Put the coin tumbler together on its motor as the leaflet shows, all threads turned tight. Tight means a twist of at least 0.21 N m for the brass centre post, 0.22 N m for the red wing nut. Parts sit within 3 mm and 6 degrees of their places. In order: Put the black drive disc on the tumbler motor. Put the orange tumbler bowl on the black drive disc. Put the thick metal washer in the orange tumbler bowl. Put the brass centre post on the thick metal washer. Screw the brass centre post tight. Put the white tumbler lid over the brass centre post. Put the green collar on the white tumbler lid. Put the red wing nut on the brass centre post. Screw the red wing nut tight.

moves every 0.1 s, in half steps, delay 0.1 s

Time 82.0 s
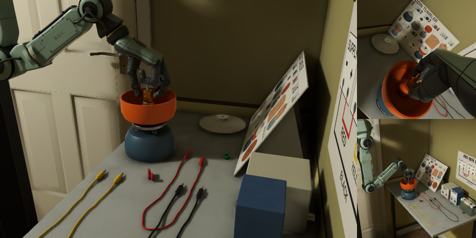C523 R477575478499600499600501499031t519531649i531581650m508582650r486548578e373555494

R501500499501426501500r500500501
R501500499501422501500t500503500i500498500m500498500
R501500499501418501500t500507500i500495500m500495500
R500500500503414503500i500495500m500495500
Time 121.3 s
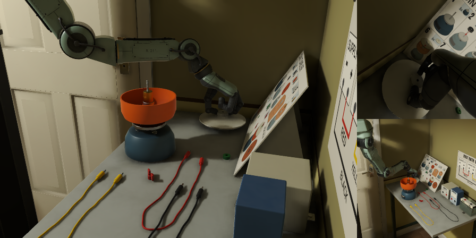C523 R537610523500600500599500484018t523530628i523582631m508553579r486549571e423542505

R500446500
R500440500m500501498r500501498
R500430500
R500422500
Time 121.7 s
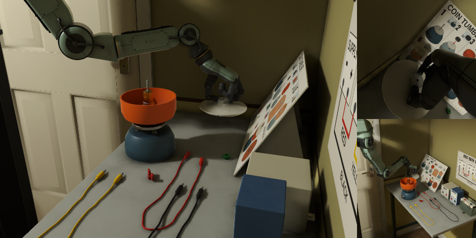C523 R537598523500600500599500484019t523530628i523582631m508554576r486551568e422543504

R496414496499504501500
R491408492499510501500
R482404487500516500500
R471404479500522500500
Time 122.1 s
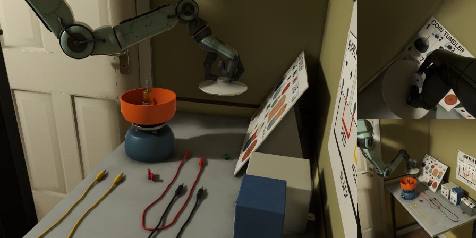C523 R535578522500600500598500479019t523530628i523582631m508554576r486551568e423542505

R458410469499524501500
R444422460500524503500
R433438449500524503500
R424456444499524501500
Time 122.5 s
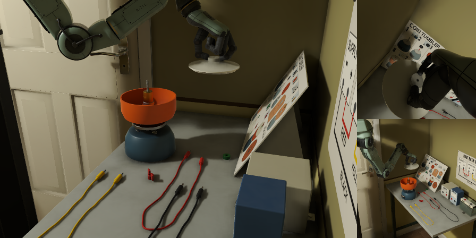C523 R525560514501600501593499462019t523530628i523582631m508554576r486551568e421543505

R419472440499524501500
R415486436499524504500
R414494435499524504500
R415500436499524501500
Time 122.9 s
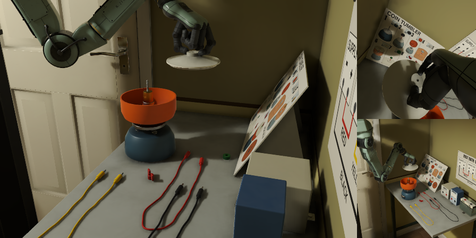C523 R507554501501600500584499446019t523530628i523582631m508554576r486551568e412548501

R418504439499520501500
R422506443
R428508448
R437508453
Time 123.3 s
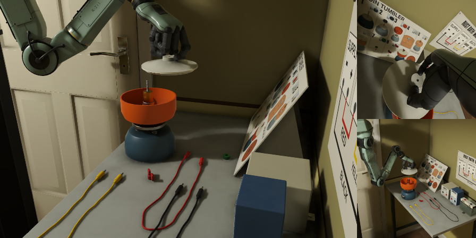C523 R490555487501600500578499438019t523530628i523582631m508554576r486551568e399552497

R449508461
R458510469
R466512475499502501500
R477512481
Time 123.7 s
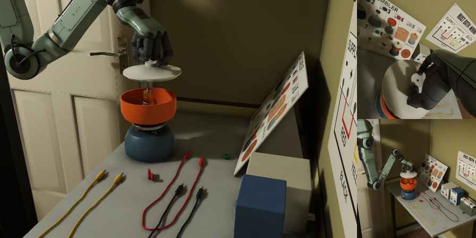C523 R479557479501600500578500437019t523530628i523582631m508554576r486551568e387555494

R485510489
hold
hold
hold
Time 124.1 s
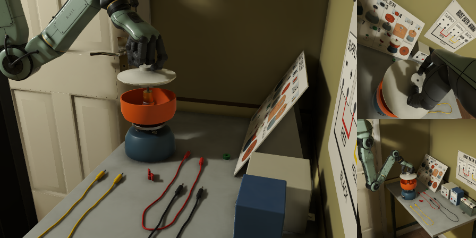C523 R476559477500600500578500437019t523530628i523582631m508554576r486551568e382555494

R500502500
R500506500
R500508500
R501508499
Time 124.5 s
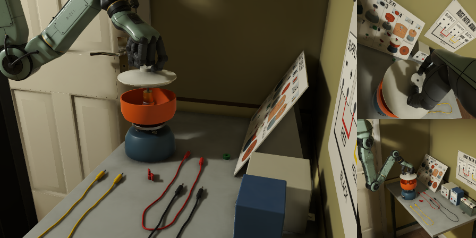C523 R476560477500600500578500437019t523530628i523582631m508554576r486551568e382555494

R501508499
R500510500
R500510500
R500510500
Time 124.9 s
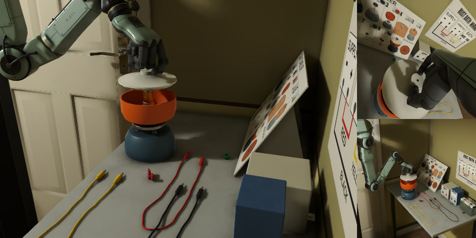C523 R476562477500600500578500437019t523530628i523582631m508554576r486551568e381555494

R499508499
R499508499i502491496r500501500
R500510500
R500510500
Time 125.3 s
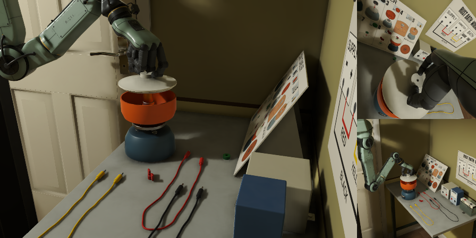C523 R476564477500600500578500437019t523530628i523582631m508554576r486552567e379555494

R500508500
R500508500
R500508500
R500508500
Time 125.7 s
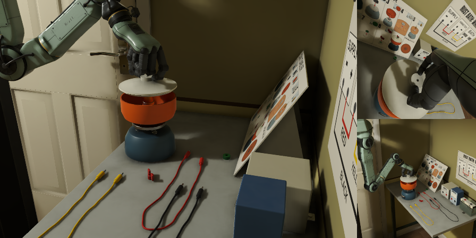C523 R476566477500600500578500437019t523530628i523582630m508554576r486552567e378555494

R500508500
hold
hold
hold
R500510500
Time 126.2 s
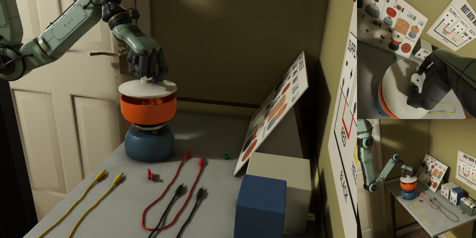C523 R476567477500600500578500437019t523530628i523582630m508554576r486552567e377555494

R500520500
R500522500
R501516501
R500514500
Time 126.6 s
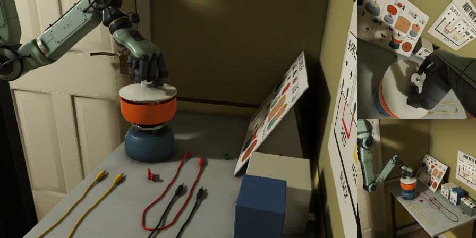C523 R476571477500600500578500437019t523530628i523582630m508554576r486552567e375555494

R500512500t500504499i501494497
Rt500501500i500498499
Rt500499500i500501500
hold
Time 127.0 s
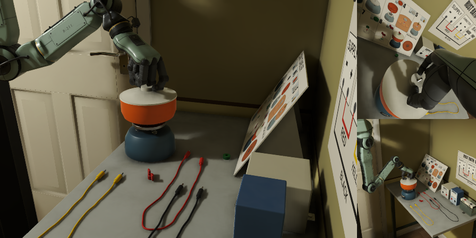C523 R476573477500600500578500437019t523530629i523582630m508554576r486552567e373555494

Rt500499500
Rt500499500i500501500
Rt500496500i500503499
R500500500t500493501i499506499m500499504r500498503
Rt500495500i499505500m500500507r500497507
Rt500499499i499502500m500500507r500497508
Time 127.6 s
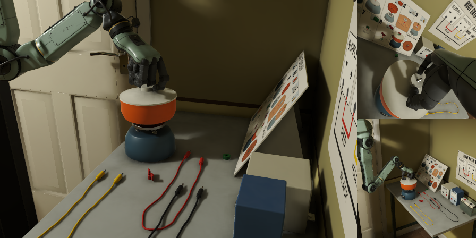C523 R476573477500600500578499437026t522525629i523587630m508554576r486552568e373555494

Rt500501499m500500507r500498508
Rm500499506
Rm500499506r500500504
hold
